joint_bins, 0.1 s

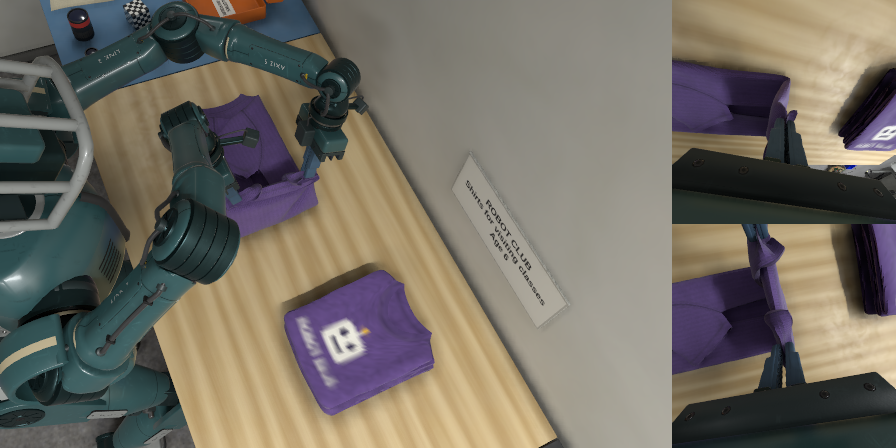R joints 138 -2 -114 106 -62 70 87, 361 33 129, 28 -16 -95, 6 -98 18, 6. L joints 103 13 -96 60 -59 97 -129, 513 41 130, -27 -18 -95, 7 -98 17, 3. Torso joints 257. Base. Camera 242 -537 1134, 25 40 -88, 93 -36 10

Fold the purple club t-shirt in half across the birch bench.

128 128 128 129 128 128 128 12 128 128 128 128 128 128 128 0 128 127 138 128
